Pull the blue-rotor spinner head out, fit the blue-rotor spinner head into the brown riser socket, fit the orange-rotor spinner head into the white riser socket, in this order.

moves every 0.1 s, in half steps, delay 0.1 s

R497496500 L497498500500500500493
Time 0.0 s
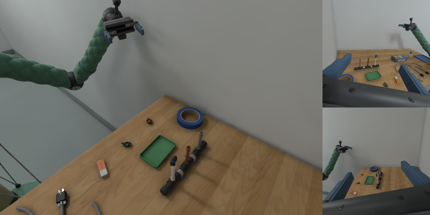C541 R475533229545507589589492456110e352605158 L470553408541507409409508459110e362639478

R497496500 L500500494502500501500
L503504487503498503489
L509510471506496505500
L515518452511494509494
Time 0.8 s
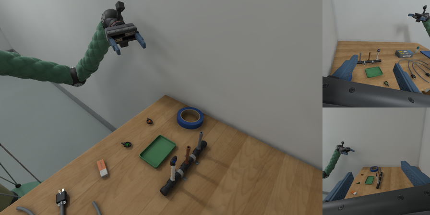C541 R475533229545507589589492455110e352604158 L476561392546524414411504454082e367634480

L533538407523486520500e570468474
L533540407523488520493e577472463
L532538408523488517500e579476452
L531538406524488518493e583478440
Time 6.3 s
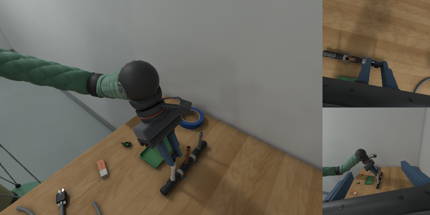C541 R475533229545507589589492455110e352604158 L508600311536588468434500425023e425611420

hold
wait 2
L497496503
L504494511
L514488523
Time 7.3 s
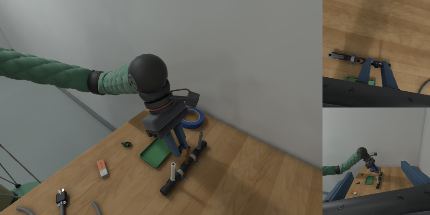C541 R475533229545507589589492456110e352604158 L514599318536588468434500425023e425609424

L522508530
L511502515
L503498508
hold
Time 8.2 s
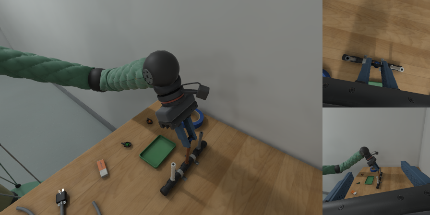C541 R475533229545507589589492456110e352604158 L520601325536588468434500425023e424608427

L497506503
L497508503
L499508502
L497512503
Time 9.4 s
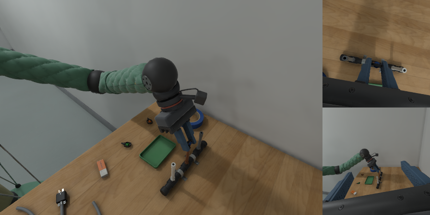C541 R475533229545507589589492456110e352604158 L520605325537587468434500425023e423611427

L497504503
L497500503
L497496503
L497494503
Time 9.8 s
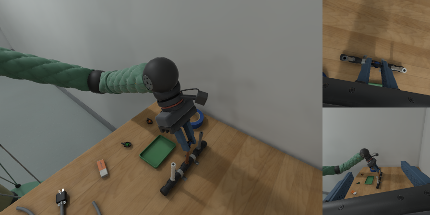C541 R475533229545507589589492456110e352604158 L520605325536588468434500425023e423610427

hold
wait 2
L497494503501500498519
hold
hold
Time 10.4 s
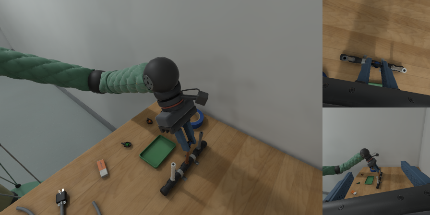C541 R475533229545507589589492456110e352604158 L520605325536588469434500425023e423610427

hold
hold
L499498502
hold
hold
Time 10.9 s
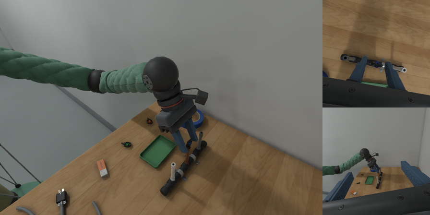C541 R475533229545507589589492456110e352604158 L520604325536588469434500425042e423610427

hold
L492492506
L485488514
L475484526502500501500
L465484538505502504500
L454492553512508510500
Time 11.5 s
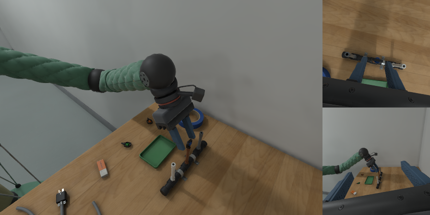C541 R475533229545507589589492456110e352604158 L518603328536588469434501425042e422610430

L448506569523514517500e497486531
L445524582534520524500e502460544
L443540591540524530500e508422565
L443542599545526531500e510394574
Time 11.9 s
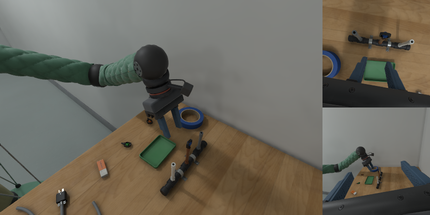C541 R475533229545507589589492455110e352604158 L508604340524595480428504431042e421606439

L444542602546526532500e509388566
L444540602547528535500e510384553
L446538599545526534500e509390539
L449536596543524532500e506398529
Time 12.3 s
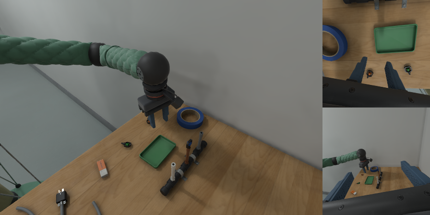C541 R475533229545507589589492455110e352604158 L496614359502600509415506448042e422584454

L454530584537522527500e507418514
L465522565530516520500e506434505
L478514544519512514500e507448498
L489504522
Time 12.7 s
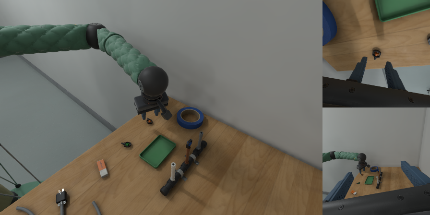C541 R475533229545507589589492456110e352604158 L487621376487593535407502462042e422566461

hold
L497498503
R497496503
hold
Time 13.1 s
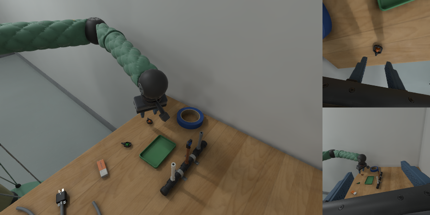C541 R475533229545507589589492456110e352604158 L486622379485591539406500465042e422562461

hold
L498498499
hold
L498498499
hold
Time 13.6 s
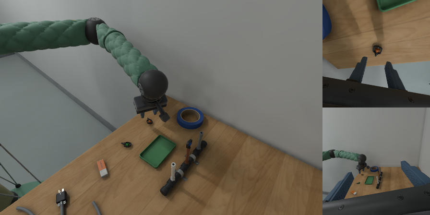C541 R475533229545507589589492455110e352604158 L486622378485591539406500465042e422562461

hold
hold
L499510504500498500493e509488487
L498524506e512478484
L498534509500498500500e510478485
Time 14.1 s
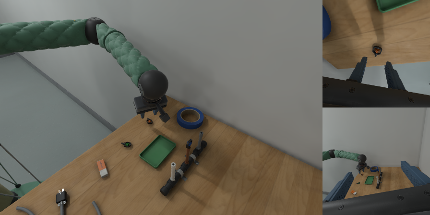C541 R475533229545507589589492456110e352604158 L486623378485591539407500464036e422561461

L496540507500498500500e509480487
L496534507e509486484
Re508504507 L498518506e509490487
L496506505e508484488
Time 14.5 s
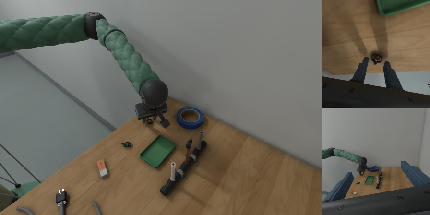C541 R475533229545507589589492456110e352605158 L486631379484590540407500463035e423556460

L497506503e507492485
Le509492487
L499498502
hold
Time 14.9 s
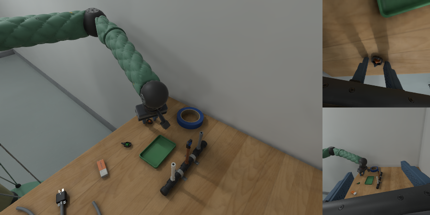C541 R475532229545507589589492455110e352604158 L486631380484591539407500463035e423552459

L499496502500500500465
hold
hold
hold
